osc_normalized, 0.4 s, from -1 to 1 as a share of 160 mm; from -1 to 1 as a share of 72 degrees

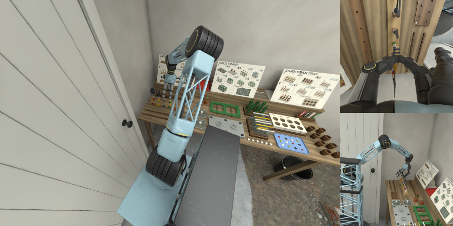R 361 -630 208, -1 10 -100, -19 98 10, 0, tips 0 -8 175, 30 104 172, 0 12 179, -30 111 169. Base. Head -63 49. Camera -26 135 873, 30 -59 -75, -89 -45 0

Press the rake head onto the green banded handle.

[0.002, 0.000, 0.026, 0.000, 0.000, 0.000, 1.00, 0.000, 0.000, 0.000, 0.000, -0.029, 0.009, 0.000, 0.000, 0.000, 0.000, -0.028, 0.018, 0.000, 0.000, 0.000, 0.000, 0.000]
